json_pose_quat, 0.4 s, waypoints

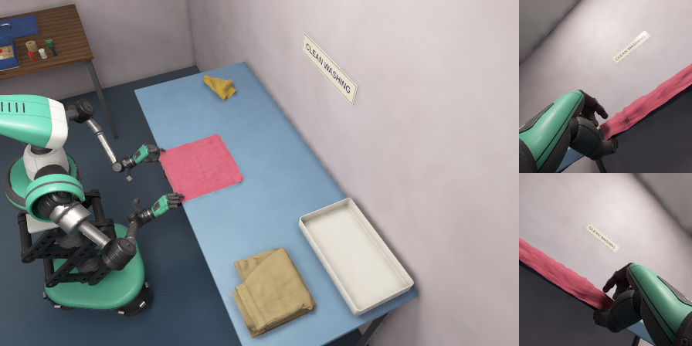R 506 -157 796, 90 0 -43, 43 0 90, 21, tips 15 21 124, 16 71 125, 6 43 74, -10 41 65, -21 39 59. L 506 162 795, 91 1 -42, -42 0 -91, 24, tips 15 -19 124, 15 -73 125, 6 -43 74, -10 -40 66, -21 -39 59. Base. Camera 356 -1274 2320, 28 57 -77, 91 -42 2
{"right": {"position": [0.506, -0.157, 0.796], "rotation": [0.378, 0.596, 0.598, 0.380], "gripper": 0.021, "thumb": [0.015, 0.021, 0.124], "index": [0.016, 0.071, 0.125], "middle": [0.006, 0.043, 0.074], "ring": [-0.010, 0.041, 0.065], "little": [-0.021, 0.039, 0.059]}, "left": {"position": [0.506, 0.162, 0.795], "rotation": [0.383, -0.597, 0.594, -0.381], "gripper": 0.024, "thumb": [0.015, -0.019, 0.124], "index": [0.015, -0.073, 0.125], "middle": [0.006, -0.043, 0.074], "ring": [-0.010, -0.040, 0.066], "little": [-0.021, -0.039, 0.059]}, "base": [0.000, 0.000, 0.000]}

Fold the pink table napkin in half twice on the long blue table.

{"right": {"position": [0.503, -0.157, 0.802], "rotation": [0.378, 0.596, 0.597, 0.380], "gripper": 0.008, "thumb": [0.016, 0.032, 0.123], "index": [0.017, 0.063, 0.124], "middle": [0.006, 0.043, 0.070], "ring": [-0.010, 0.041, 0.062], "little": [-0.021, 0.039, 0.056]}, "left": {"position": [0.504, 0.162, 0.801], "rotation": [0.383, -0.596, 0.593, -0.381], "gripper": 0.000, "thumb": [0.017, -0.040, 0.121], "index": [0.017, -0.053, 0.121], "middle": [0.007, -0.043, 0.069], "ring": [-0.010, -0.040, 0.061], "little": [-0.020, -0.039, 0.056]}}
